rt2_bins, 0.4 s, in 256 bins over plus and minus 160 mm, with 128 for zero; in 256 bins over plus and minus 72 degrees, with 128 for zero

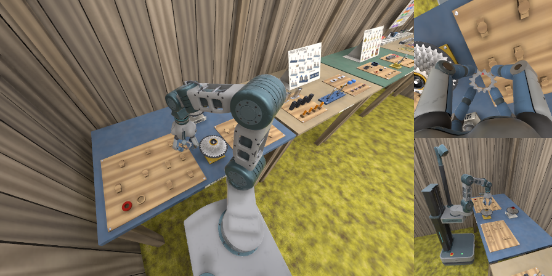R 458 108 114, 1 0 -100, 80 59 1, 51, tips 0 -35 157, 35 0 157, 0 35 157, -35 0 157. Base. Camera 14 140 673, 62 -19 -76, -30 -95 0

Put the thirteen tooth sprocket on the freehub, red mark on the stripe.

0 118 64 151 128 128 149 198 128 128 128 128 128 128 128 128 128 128 128 128 128 128 128
